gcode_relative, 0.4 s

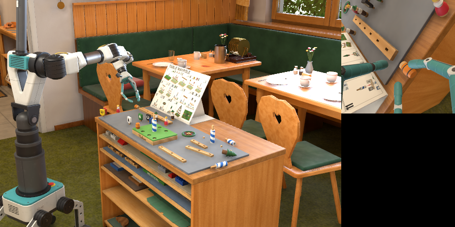R 642 -276 819, -30 -68 -67, 25 62 -74, 41, tips 0 -27 199, 24 14 199, -23 14 199. Base. Camera -1495 -1870 1628, 80 50 -32, 53 -85 0

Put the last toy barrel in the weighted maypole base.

G91 G1 X-1.0 Y-1.8 Z-5.6 A0.0 B0.0 C0.0 S41.6
